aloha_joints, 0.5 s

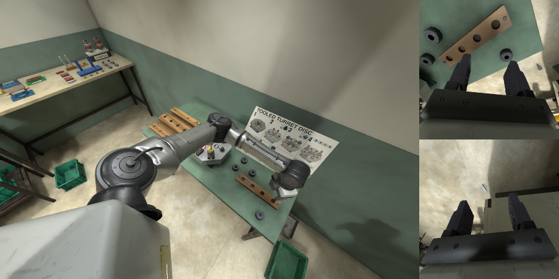R joints 108 89 -90 132 102 -103 6, 322 -411 401, 0 0 -100, 62 -79 0, 61. L joints 61 40 -76 99 67 -88 47, 516 198 148, 1 0 -100, -18 -98 0, 57. Torso joints 432. Base. Head 75 52. Camera 179 73 769, 16 60 -78, 97 -25 0
[1.072, 0.702, -1.334, 1.728, 1.177, -1.532, 0.812, 0.60, 1.886, 1.560, -1.579, 2.304, 1.783, -1.795, 0.104, 0.64, 0.432, 0.000, 0.000, 0.000, 1.315, 0.899]

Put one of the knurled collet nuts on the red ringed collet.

[0.912, 0.620, -1.420, 1.768, 1.004, -1.438, 0.968, 0.60, 1.886, 1.558, -1.579, 2.303, 1.783, -1.794, 0.105, 0.64, 0.432, 0.000, 0.000, 0.000, 1.315, 0.899]
